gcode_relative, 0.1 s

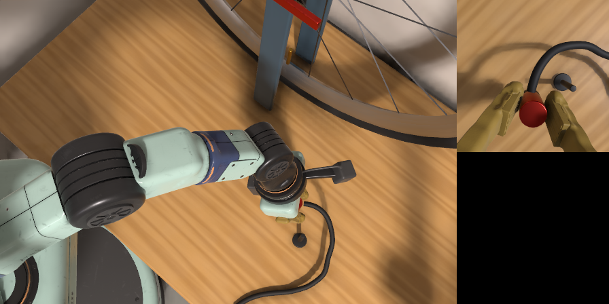R 468 98 523, 27 -7 -96, -26 -97 -1, 20. Camera 352 -86 1320, 2 33 -94, 100 -8 0

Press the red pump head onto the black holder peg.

G91 G1 X2.8 Y-12.1 Z1.4 A0.0 B0.0 C0.0 S0.0
